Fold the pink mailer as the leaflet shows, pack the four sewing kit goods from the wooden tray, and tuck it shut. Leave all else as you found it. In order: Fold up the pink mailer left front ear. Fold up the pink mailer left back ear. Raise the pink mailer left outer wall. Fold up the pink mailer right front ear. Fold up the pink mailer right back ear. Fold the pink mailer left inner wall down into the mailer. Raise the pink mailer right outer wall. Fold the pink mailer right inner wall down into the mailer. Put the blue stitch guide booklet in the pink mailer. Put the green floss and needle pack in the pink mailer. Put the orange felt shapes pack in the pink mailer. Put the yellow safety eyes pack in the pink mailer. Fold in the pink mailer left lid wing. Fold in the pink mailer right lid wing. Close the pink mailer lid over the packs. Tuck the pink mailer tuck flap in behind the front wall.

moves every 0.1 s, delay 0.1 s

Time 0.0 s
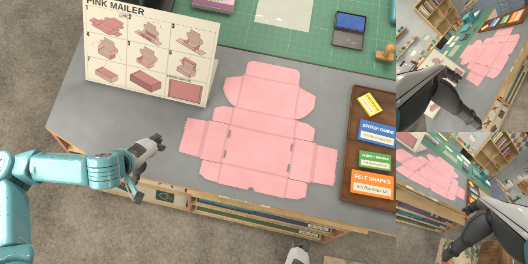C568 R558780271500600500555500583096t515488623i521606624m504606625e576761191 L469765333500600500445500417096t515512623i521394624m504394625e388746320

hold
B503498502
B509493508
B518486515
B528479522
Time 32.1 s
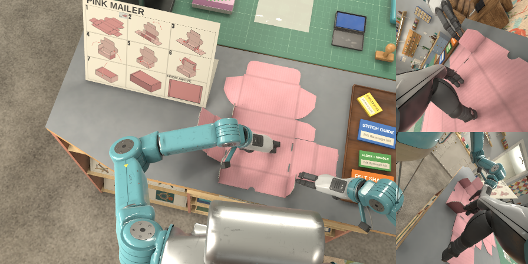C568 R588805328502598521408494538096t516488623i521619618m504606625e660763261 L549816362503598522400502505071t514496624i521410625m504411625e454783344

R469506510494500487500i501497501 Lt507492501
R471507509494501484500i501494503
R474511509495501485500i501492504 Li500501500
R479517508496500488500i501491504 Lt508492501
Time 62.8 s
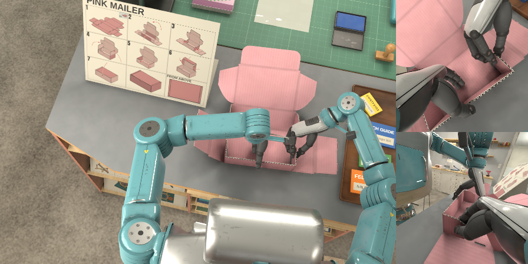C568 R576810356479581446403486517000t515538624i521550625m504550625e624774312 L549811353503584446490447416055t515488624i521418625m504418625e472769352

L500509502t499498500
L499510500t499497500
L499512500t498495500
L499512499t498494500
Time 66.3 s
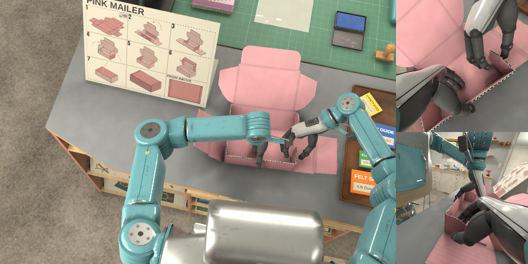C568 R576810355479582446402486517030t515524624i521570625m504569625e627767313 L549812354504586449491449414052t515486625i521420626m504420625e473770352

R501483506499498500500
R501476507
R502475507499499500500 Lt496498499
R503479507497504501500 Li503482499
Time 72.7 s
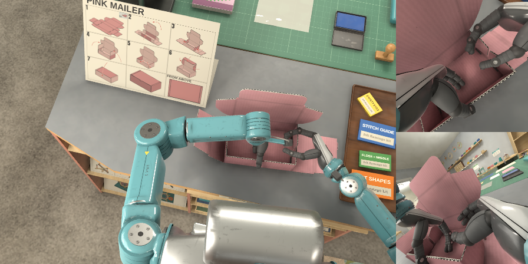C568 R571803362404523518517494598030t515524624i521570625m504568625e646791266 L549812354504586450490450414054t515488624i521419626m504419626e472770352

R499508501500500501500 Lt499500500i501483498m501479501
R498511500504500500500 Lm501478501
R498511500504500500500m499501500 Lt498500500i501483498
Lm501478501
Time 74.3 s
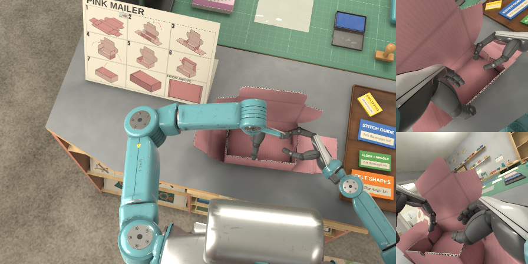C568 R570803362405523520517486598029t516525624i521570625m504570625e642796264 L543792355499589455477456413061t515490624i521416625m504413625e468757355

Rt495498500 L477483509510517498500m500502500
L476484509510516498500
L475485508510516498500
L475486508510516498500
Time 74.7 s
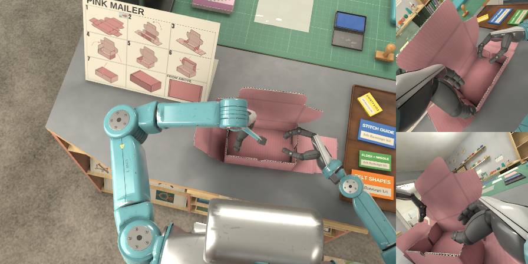C568 R570803362405523520517486598030t515525624i521570625m504569626e642796264 L532785359493595470455470416059t515490624i521416625m504417625e456753354

L474489508510516497500
L473492508510516497500
L471496508510517496500
Rm498500499 L470499508509517496500
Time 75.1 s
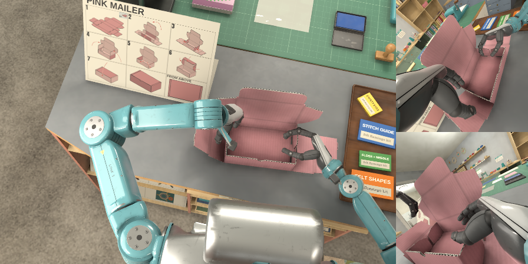C568 R570803362405523520517486598030t515524625i521570625m504569626e642796264 L521780363492599487435485426059t515490624i521416625m504417625e441752350

L468505508508516496500
L467509508508516495500
L466512508508517494500
L465514508508517494500
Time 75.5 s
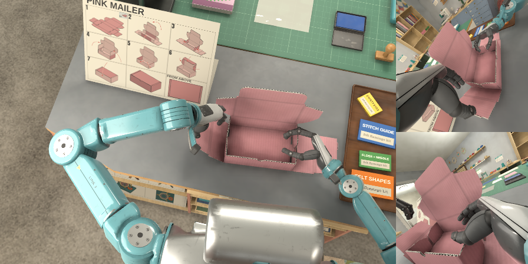C568 R570803362405523520517486598030t515524625i521570625m504569625e642796264 L506783366499600503416501445059t515490624i521416625m504417625e418755335

Rt495498499 L464516508508517494500
L464516508508517494500
Rm499500501 L464516508508517494500
L464516508508517495500
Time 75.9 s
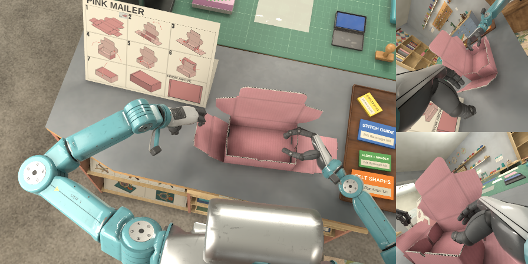C568 R570803362405523520517486598030t515525624i521570625m504569625e642796264 L491789370510599514406514468059t515490624i521416625m504417625e404754318

L467520509508516494500
Rt495498500 L472525509508516493500
L487535508507513492500
L505543506505509491500
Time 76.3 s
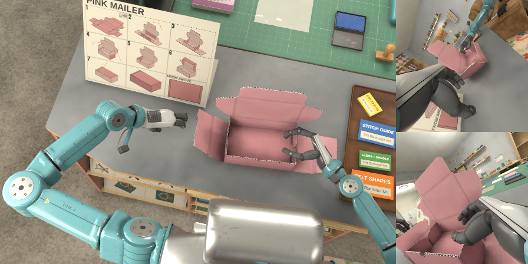C568 R570803362405523520517486598030t515525624i521570625m504570626e642796264 L480797373522595520404525489059t515490624i521416625m504417625e400751310

L511536503503505494500
Rt495498500 L507517501
hold
Rm498499499 L501500500500500500500
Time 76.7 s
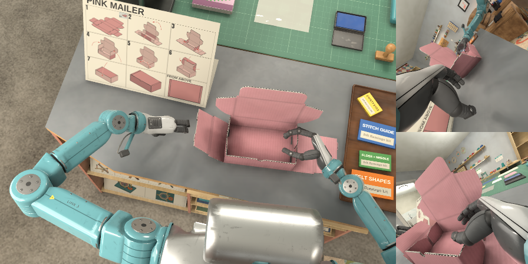C568 R570803362405523520517486598030t515524624i521570625m504570626e642796264 L484808374531593522405532496059t515490624i521416625m504417625e401757312

hold
Rt495498500
hold
hold
L501500502
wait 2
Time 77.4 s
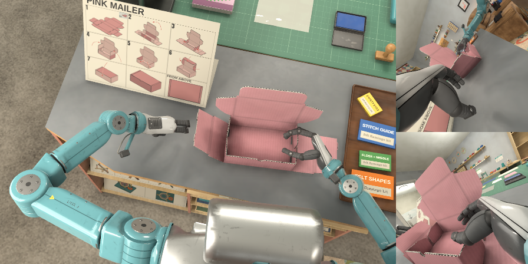C568 R570803362405523520517486598030t515524624i521570625m504569625e642796264 L484808374531593522405532496059t515490624i521416625m504417625e402757312

hold
Rm498500501
hold
Rt496499500
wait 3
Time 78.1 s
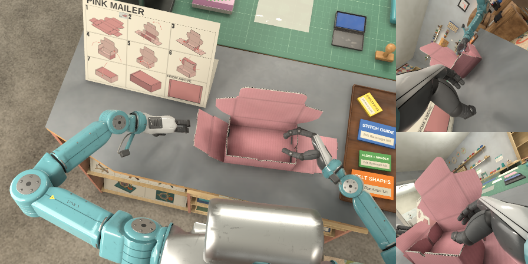C568 R570803362405523520517486598030t515524625i521570625m504569626e642796264 L484808374531593522405532496059t515490624i521416625m504417625e402757312

R498509499
Rm498500499
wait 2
R499508499
hold
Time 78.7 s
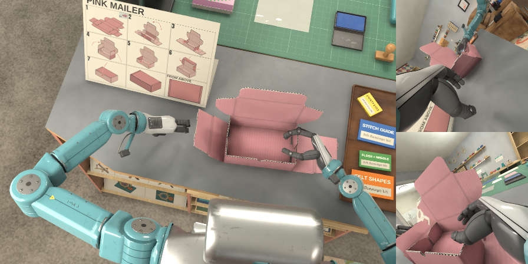C568 R570803362405523520517486598030t515525625i521570625m504569625e642796264 L484808374531593522405532496059t515490624i521416625m504417625e402757312

R498509499498500502500m499500500
hold
Rt495497500
Rt495497500
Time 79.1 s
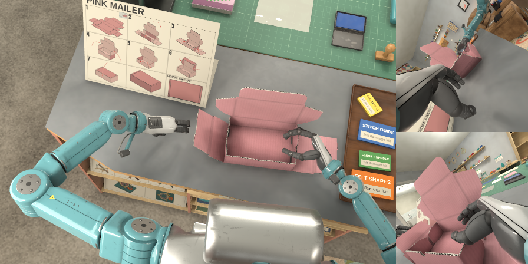C568 R570803362405523520517487598030t515525625i521570625m504570625e642796264 L484808374531593522405532496059t515490624i521416625m504417625e402757312

hold
Rm498499501 L506497500500500498500
L516491499500500493500
L523485498500500491500
L525482498500500490500
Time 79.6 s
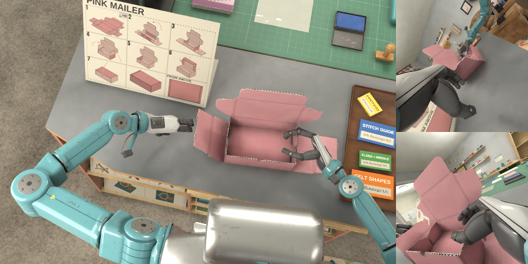C568 R570803362405523520517487598030t515525625i521570625m504569626e642796264 L489804373538590523408539496059t515490624i521416625m504417625e402758313

Rt495497499 L526482498500500491500
L527484498500500493500
Rm499499499 L528486498501500494500
L530490497501500493500
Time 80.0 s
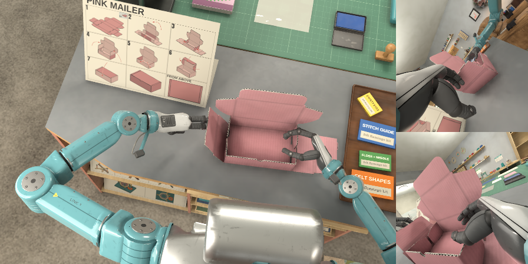C568 R570803362405523520517487598029t516525624i521570625m504569626e642796264 L501797372547585523413549496059t515490624i521416625m504417625e404760316

Rt494496500 L531495496500500492500e509510511
L531500497500500490500e511514511
L531504497501500489500
Rm498501500 L530508497501500488500
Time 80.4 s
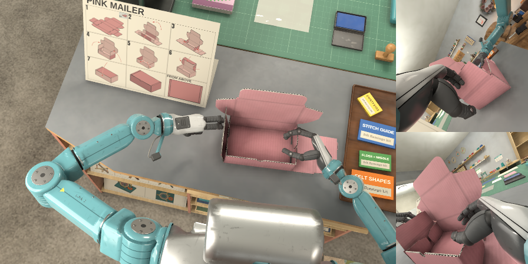C568 R570803362405523520517487598030t516524624i521570625m504568625e642796264 L514796370558578524421561497059t515490624i521417625m504417625e409767320

L527509498499503489500
L522509500496509491500
L518508501495513494500
L515508501494515495500
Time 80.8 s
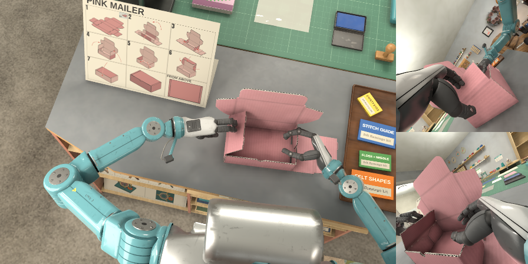C568 R570803362405523520517487598030t516524624i521570625m504569625e642796264 L524799369570570514429571501058t515490624i521418625m504417625e417780323

L513506501495513501500i501497501
L512506500498507511500
Rt493497500 L510505500501502518500
L508504500502500519500
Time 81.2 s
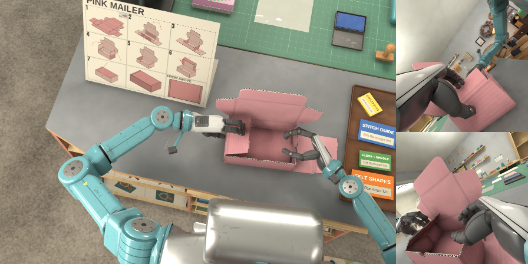C568 R570803362405523520517487598030t515524624i521570625m504569625e642796264 L528801369563578503423563508059t515490624i521415626m504417625e423778330

L506504500501500519500e505470521
L506504501501500520500i500501500
L506504501502500520500
Rm499501501 L506505501502500519500
